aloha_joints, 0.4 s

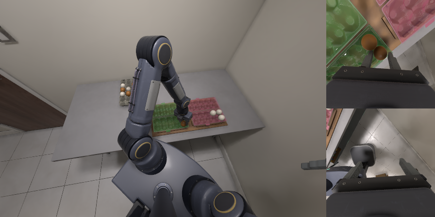R joints 19 -5 0 100 -19 79 -17, 326 -397 1156, 0 0 -100, 0 -100 0, 110. L joints -8 43 -4 121 -13 17 17, 377 107 864, 0 -23 -97, -2 -97 23, 44. Torso joints 568. Base. Head 35 58. Camera 29 39 1567, 43 30 -85, 57 -82 0
[-0.148, 0.742, -0.071, 2.114, -0.234, 0.304, 0.300, 0.40, 0.337, -0.090, -0.005, 1.740, -0.334, 1.381, -0.298, 1.00, 0.568, 0.000, 0.000, 0.000, 0.611, 1.013]

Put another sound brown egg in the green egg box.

[-0.153, 0.715, -0.068, 2.118, -0.230, 0.329, 0.301, 0.40, 0.337, -0.090, -0.006, 1.740, -0.334, 1.381, -0.298, 1.00, 0.568, 0.000, 0.000, 0.000, 0.610, 1.013]
